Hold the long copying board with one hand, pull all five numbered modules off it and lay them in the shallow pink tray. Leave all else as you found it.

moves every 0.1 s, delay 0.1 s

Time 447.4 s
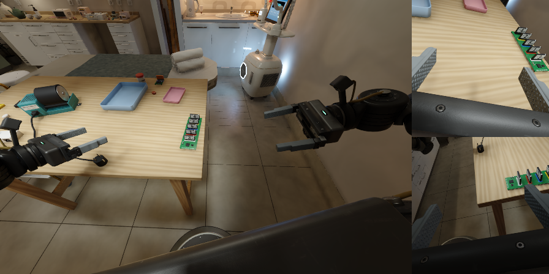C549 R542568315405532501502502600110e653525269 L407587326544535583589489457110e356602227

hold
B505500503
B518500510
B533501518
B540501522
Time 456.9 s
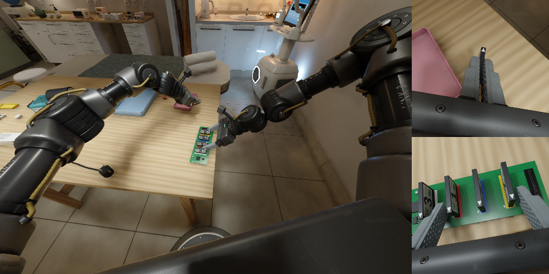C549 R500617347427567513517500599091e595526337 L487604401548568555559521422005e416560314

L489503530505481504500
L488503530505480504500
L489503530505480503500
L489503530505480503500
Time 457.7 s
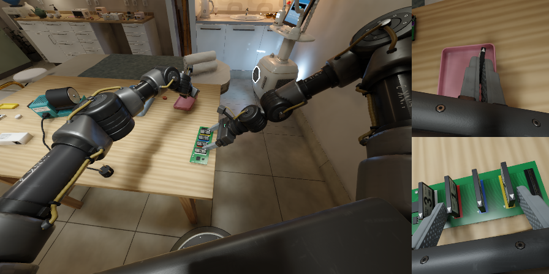C549 R500617347427567513517500599091e595526337 L478605424505562578588535466005e437560317

L495522513503491502500
L497524507
L499520504
L500513502
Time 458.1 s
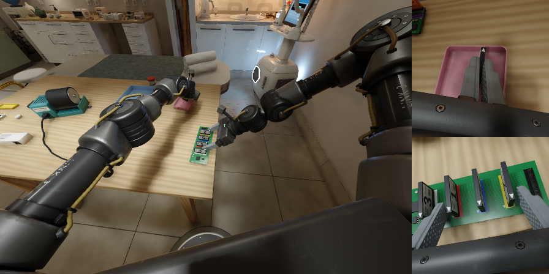C549 R499617347427567513517500599091e595526337 L476612428495559580590537478005e451563315

hold
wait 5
L500503502
hold
hold
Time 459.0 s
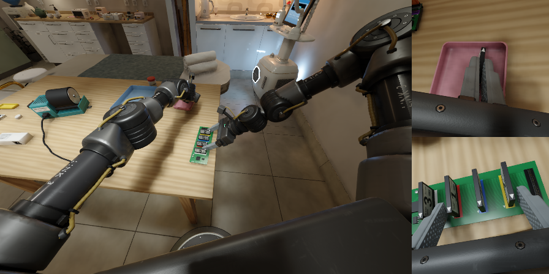C549 R500617347427567513517500599091e595526337 L476614428495559580590538477005e452565315

hold
L500502502499499500513
hold
hold
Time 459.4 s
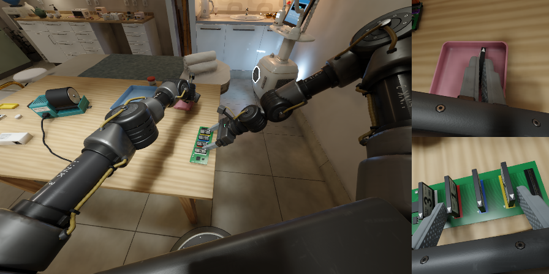C549 R500617347427567513517500599091e595526337 L476614428495560580590537478013e453565315

hold
L500500502500500500500
L503493501
L506486499500501500500
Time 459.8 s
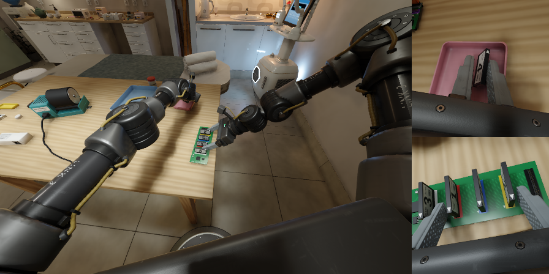C549 R500617347427567513517500599091e595526337 L476614427495560580590537478018e454564315

L507478494499504500500
L507478488497509499500e459490507
L506486480496514498500
L507497474495518497500
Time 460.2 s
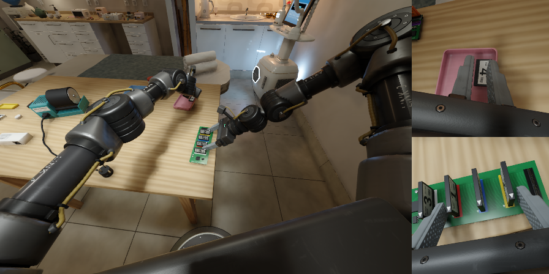C549 R499616347427567513517500599091e595526337 L479605424502561579588537470018e444560316

L508502471494520497500
L508502471494520497500
L509502470494520497500
L508503470494521497500
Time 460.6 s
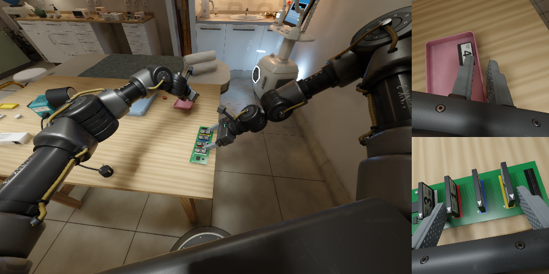C549 R500616347427567513517500599091e595525337 L483604411524565572578531446018e425561316

L508503470494521497500
L508503470494520497500
L508502469494520496500
L507502469494520497500
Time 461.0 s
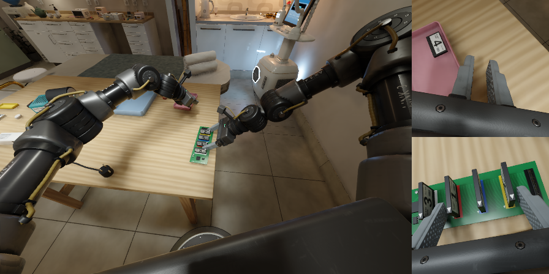C549 R500616347427567513517500599091e595525337 L486604398545569557561523424018e415562314

L507502469494520497500
L508501469494521497500
L507501468494521497500
L507501468495520497500
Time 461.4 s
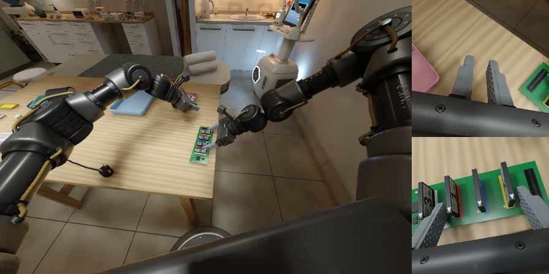C549 R500616347427567513517500599091e595525337 L489603385561570538538516409018e409562312

L506501468495520496500
L506501468494520497500
L505500468494520497500
L506501468494521497500
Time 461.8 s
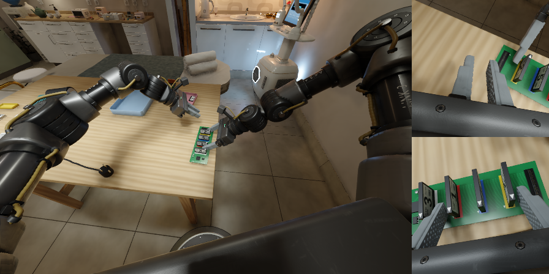C549 R500616347427567513517500599091e595525337 L492603371571569515513508401018e406561312

L506503468494520497500
L508508472495518497500
L511517480496513498500
L513524488497507499500
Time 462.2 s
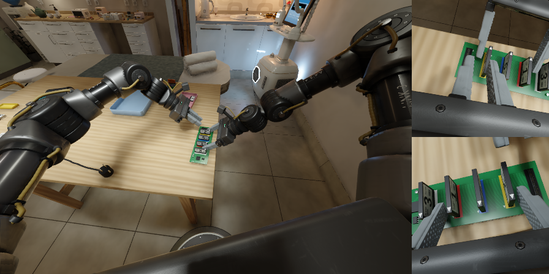C549 R500616347427567513517500599091e595525337 L494605359574566492488502401018e408560312

L513524494
L510519499500501500500
L505511501
hold
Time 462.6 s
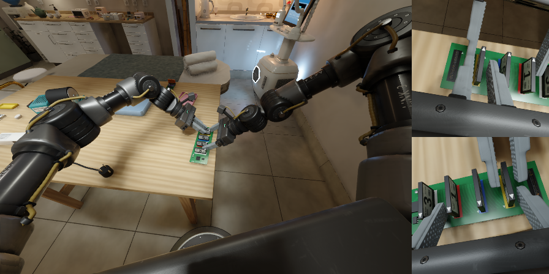C549 R500616347427567513517500599091e595525337 L499613356574566488483501401018e412564313

hold
L500501502
hold
L500501502499500500482
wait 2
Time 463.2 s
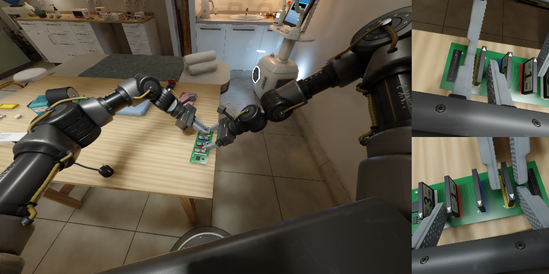C549 R500616347427567513517500599091e595525337 L499613356574566488483500401018e412565313

L500502502500500500500
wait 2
L500501502
L500498502
L500494502
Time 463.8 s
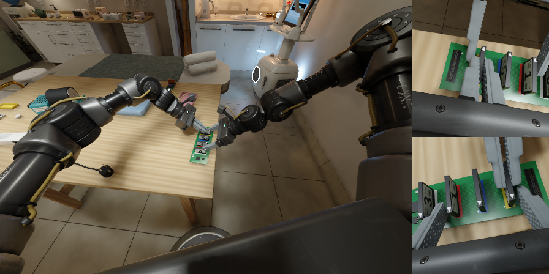C549 R500616347427567513517500599091e595525337 L499613356574566488483500401005e412565313

L500489502
L498481504501499500500
L493470509501497499500
L489476516501493500500
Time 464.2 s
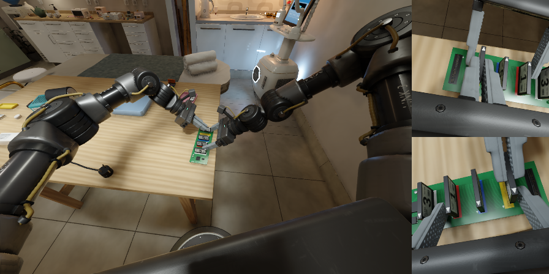C549 R500616347427567513517500599091e595525337 L499607356574566489484501401005e412562313

L489488526502487501500
L490499534504482503500
L490503536505480503500
L490503536505480503500
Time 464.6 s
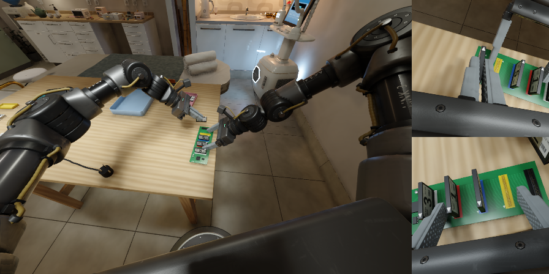C549 R500616347427567513517500599091e595525337 L494602367573568506503505400005e408559312

L490503536505480503500
L490504537505480503500
L489504537504480503500
L489504536504480503500e506506501
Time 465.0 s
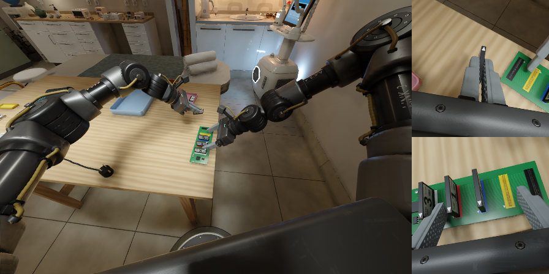C549 R500616347427567513517500599091e595525337 L490603381565570529530512405005e407560312

L489504536505480503500
L489504536505480503500
L487504536505480504500
L488503535505481504500
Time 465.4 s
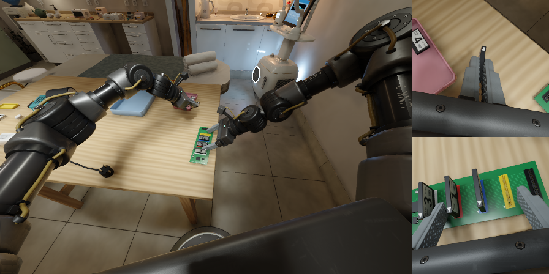C549 R500617347427567513517500599091e595526337 L485604394551570550554519418005e410562313

L488503535505481503500
L488503535505480503500
L487503534505480503500
L487503534505480504500
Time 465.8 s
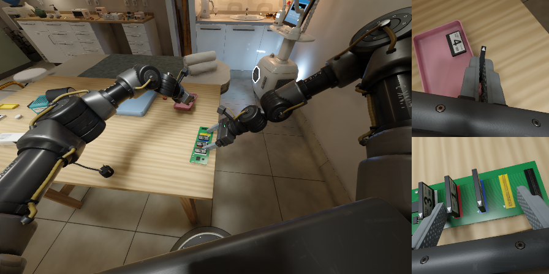C549 R500617347427567513517500599091e595526337 L480604408532568566573527437005e417561314

L487503534505480504500
L488503534504480503500
L488504534504480503500
L488508530504482503500
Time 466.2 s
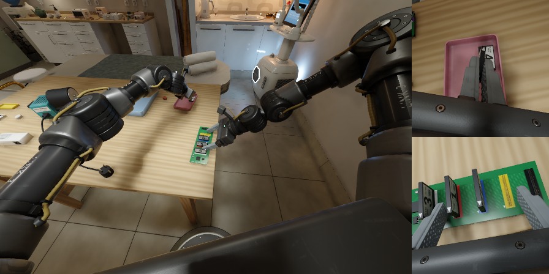C549 R500617347427567513517500599091e595526337 L474605421510564576586533461005e429560316

L492515523504486503500
L494522515503491502500e539513494
L497525508e522517495
L498522504e507516497
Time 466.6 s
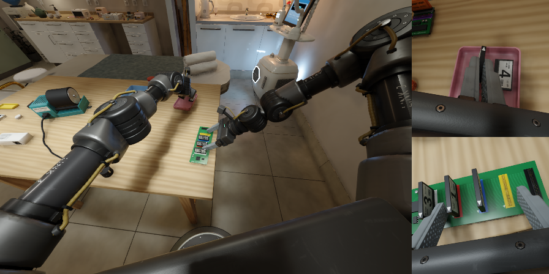C549 R499616347427567513517500599091e595525337 L471610428495561579590537478005e448561316

L500513502e502509498
Le501504499
hold
hold
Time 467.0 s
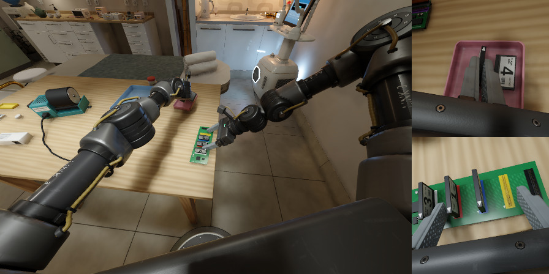C549 R500616347427567513517500599091e595525337 L471614429494561579590537478005e450565315

L500503501500500500513
hold
hold
hold
